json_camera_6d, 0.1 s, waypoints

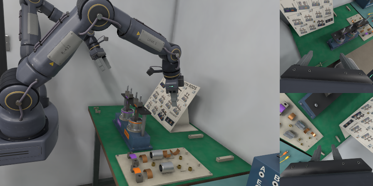R 149 33 884, 17 84 52, 19 -55 82, 34. L -201 -150 1220, 48 87 11, -21 23 -95, 92. Base. Camera 484, 10 -96 -25
{"right": {"position": [0.149, 0.033, 0.884], "rotation": [-0.966, 0.043, 0.255, 0.191, -0.547, 0.815], "gripper": 0.034}, "left": {"position": [-0.201, -0.150, 1.220], "rotation": [0.854, -0.432, -0.291, -0.207, 0.232, -0.951], "gripper": 0.092}, "base": [0.000, 0.000, 0.000]}

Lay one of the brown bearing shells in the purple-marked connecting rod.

{"right": {"position": [0.154, 0.109, 0.891], "rotation": [-0.992, 0.095, -0.087, -0.116, -0.364, 0.924], "gripper": 0.034}, "left": {"position": [-0.202, -0.150, 1.220], "rotation": [0.854, -0.431, -0.291, -0.207, 0.232, -0.951], "gripper": 0.092}, "base": [0.000, 0.000, 0.000]}
